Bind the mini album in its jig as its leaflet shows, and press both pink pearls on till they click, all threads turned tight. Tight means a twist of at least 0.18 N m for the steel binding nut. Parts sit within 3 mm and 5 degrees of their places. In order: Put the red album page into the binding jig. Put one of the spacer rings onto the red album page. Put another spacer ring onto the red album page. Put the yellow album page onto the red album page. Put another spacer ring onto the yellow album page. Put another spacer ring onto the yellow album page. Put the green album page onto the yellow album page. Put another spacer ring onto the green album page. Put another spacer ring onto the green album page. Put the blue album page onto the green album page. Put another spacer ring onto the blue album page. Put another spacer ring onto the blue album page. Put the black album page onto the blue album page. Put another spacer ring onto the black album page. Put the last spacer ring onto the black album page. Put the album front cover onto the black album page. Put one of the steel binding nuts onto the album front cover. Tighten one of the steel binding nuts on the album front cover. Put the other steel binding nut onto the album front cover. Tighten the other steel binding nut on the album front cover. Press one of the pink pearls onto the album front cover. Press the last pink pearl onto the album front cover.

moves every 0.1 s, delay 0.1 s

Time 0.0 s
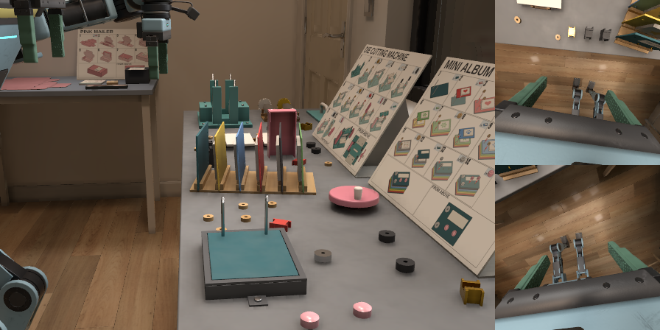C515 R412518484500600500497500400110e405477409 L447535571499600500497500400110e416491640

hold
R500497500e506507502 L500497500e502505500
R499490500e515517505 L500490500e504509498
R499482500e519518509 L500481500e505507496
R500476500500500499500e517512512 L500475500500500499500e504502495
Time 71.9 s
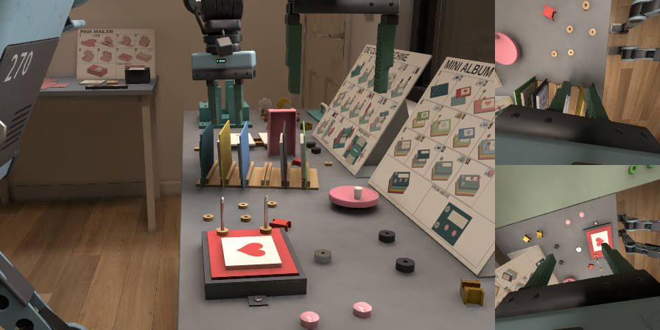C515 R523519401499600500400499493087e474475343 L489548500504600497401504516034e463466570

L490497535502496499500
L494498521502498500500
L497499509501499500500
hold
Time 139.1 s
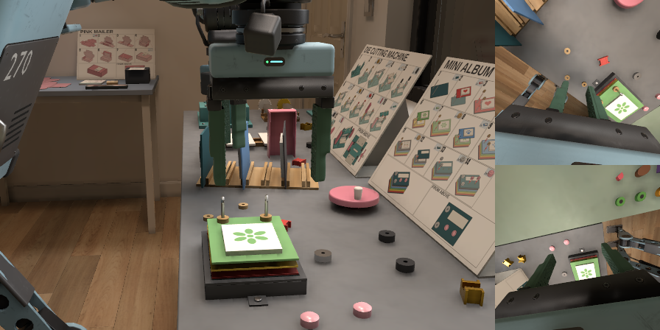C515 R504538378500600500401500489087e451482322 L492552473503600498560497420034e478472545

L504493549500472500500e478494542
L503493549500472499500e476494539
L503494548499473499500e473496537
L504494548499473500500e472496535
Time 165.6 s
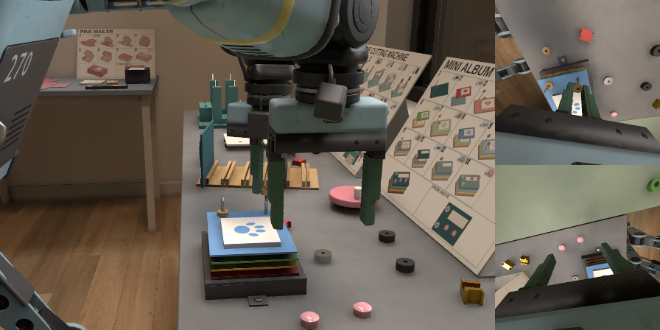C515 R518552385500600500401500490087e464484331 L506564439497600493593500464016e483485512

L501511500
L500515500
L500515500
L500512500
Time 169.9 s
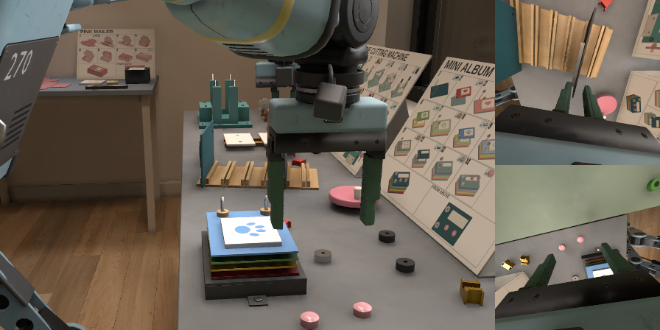C515 R518552385500600500401500490087e464483331 L519556515503600499600497491022e467476568

hold
hold
hold
L500500500
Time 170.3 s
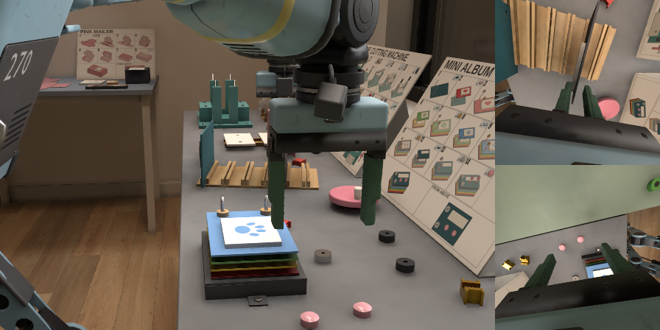C515 R518552385500600500401500490087e464483331 L519559515502600500600497491022e467477567

L500500500500500500478
hold
hold
hold
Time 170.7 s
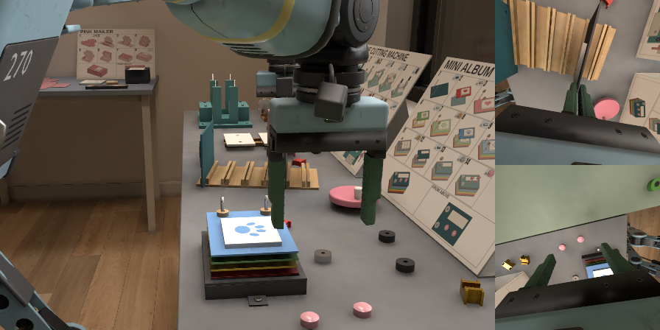C515 R518552385500600500401500490087e464483331 L519559515503600500600497491003e467477567

hold
hold
R500500500500500500503 L500484500
L500467500
L500451499
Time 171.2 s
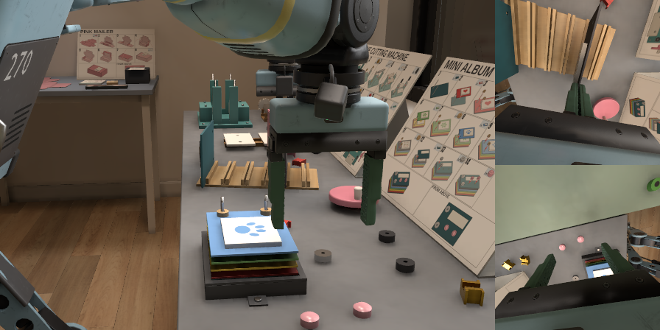C515 R519552385500600500401500490087e464484331 L519557515503600499600497490002e467476567

R499499500 L499445498
R497495503500498500500 L498444492498498504500
R494490508500495500500 L496452482496495509500e503480487
R490483515500491500500 L494471469493492515500e514490476
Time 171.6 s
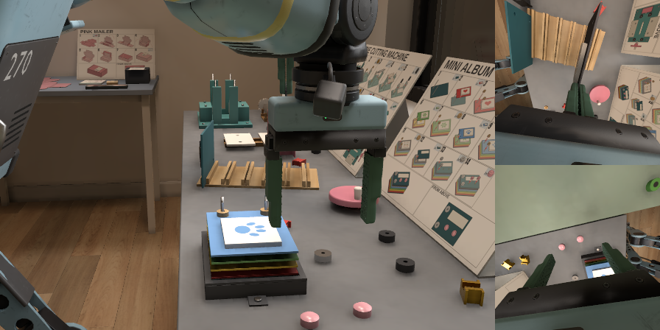C515 R518551385500600500401500489090e464483331 L518534514501600498600499492002e464467568

R486477520500488500500 L493489458490489521500
R484475522500486500500 L492499454489487523500
R485474522500486500500 L492499453489487523500
R484474522500487501500 L492498452488487522500
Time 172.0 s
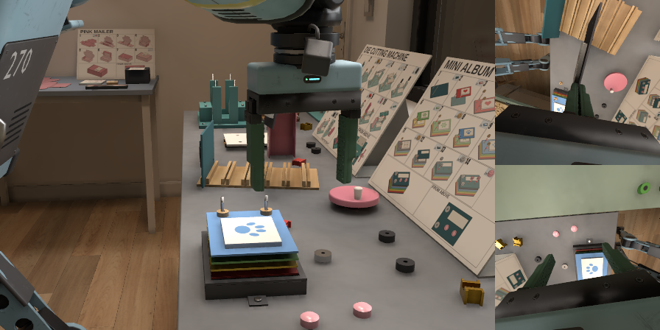C515 R512542393501600500404501472090e465479332 L515526497474595484596527506002e472467556

R484473522500487501500 L493498452488487522500
R484474522500486500500 L494497453489487523500
R484474522500486500500 L494497453489488523500e511522473
R484474522500487501500 L494496453488488522500e509522476
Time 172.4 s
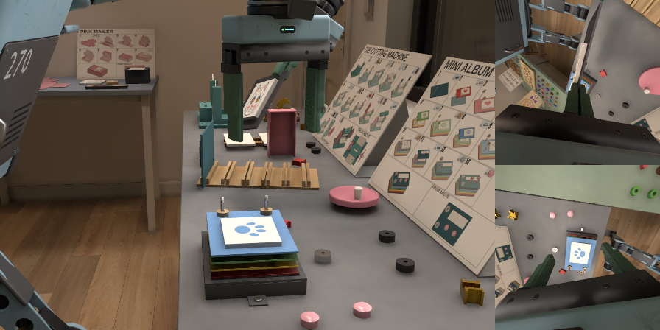C515 R505531402500600500412500453090e467475335 L512525476449577461578560516002e479477544

R484474522500487501500 L495495453488487522500
R484474523500486500500 L496495453488487522500
R483474522500487500500 L496496454489487523500
R484474522501487500500e505483513 L496495454489487523500
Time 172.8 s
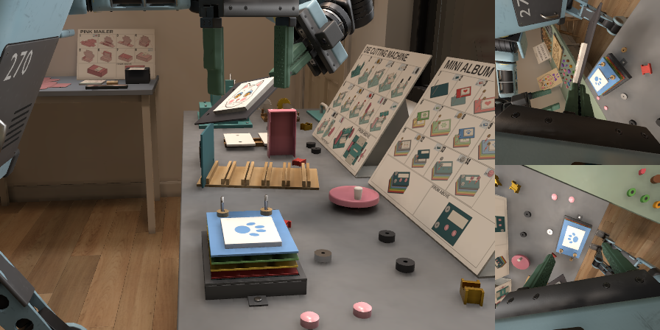C515 R498519412500600500424500436090e470469340 L510523456437548440550585515002e482488533

R484474522501486501500 L497494454489487522500
R484476522500487501500 L499494455489487522500
R485480521500488500500 L500495459489488521500
R490497516500491500500 L500497471492491515500
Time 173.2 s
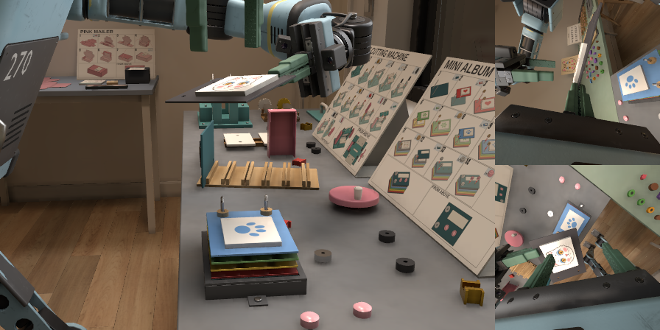C515 R491508422500600500438500422090e473462347 L508520436439515422516599507002e482500525

R496513510500495500500 L499498484496495508500
R499513505 L500499493498498503500e499500499
L500500498e500497501
Le500498501
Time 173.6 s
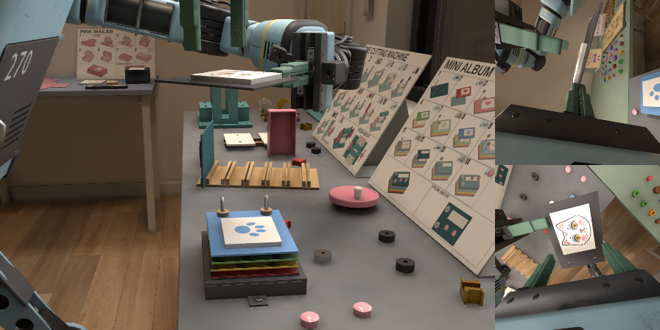C515 R488510427500600500445500416090e476462351 L508519427445500417500600500002e481506523

hold
hold
hold
R499511499
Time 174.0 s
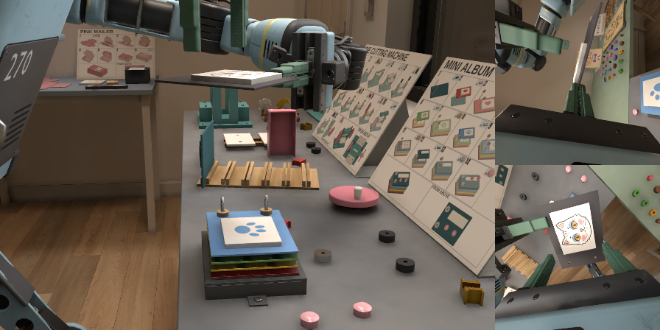C515 R488510427500600500445500416090e476462351 L508519427445500417500600500002e482505523

R499521498e501508497
R499522499e501507497
R500516500
R500509500
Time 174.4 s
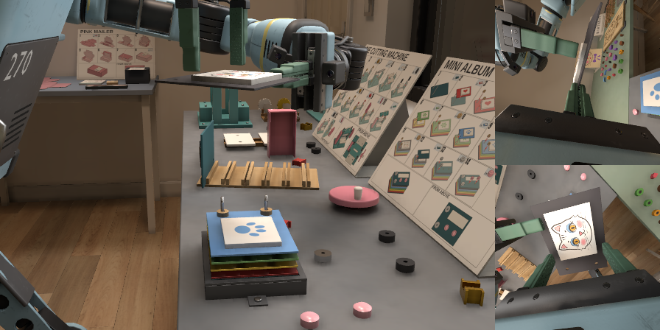C515 R488516426500600500445500416090e476465350 L508519427445500417500600500002e481505523

hold
hold
R500500500
R500500500500499500460
R500500500500499500460
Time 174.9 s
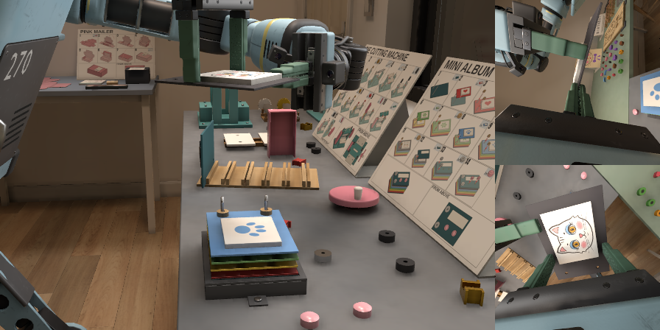C515 R488519426500600500445500416090e476466350 L508519427445500417500600500002e481505523

R500500500500500500460
R500500500500500500460
R500500500500500500490
R500500500500500500490
R500500500500500500490
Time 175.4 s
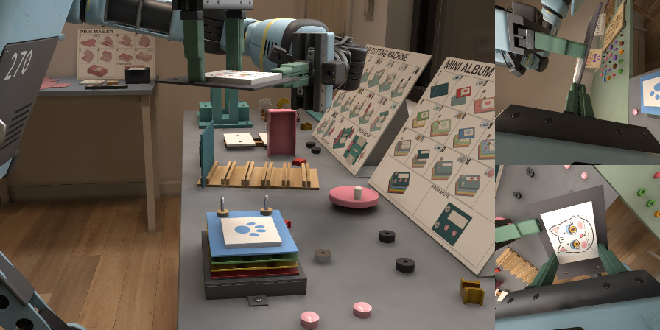C515 R488519426500600500446500416073e476466350 L508519427445500417500600500002e481505523

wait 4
L500500500500500500520
hold
hold
hold
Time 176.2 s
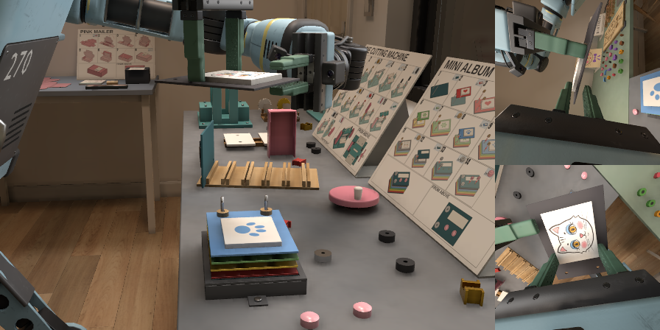C515 R488519426500600500446500416073e476466350 L508519427445500417500600500022e481505523

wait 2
L504500507
L512500519
R500501500500501500500 L517501534501500499500
R501503500500502500500 L517503545502501497500
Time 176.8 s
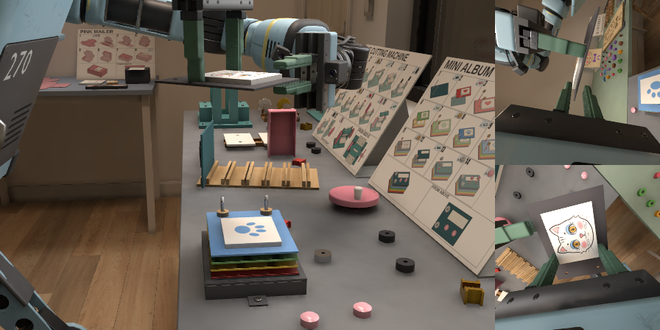C515 R488519426500600500446500416073e476466350 L511519431445500417500600500022e481505523

R502506500500504500500 L509508552503503494500
R503509500500506500500 L494512554505506491500
R503511499500508500500 L485515556507507488500
R503512499500508499500 L483516557507507487500
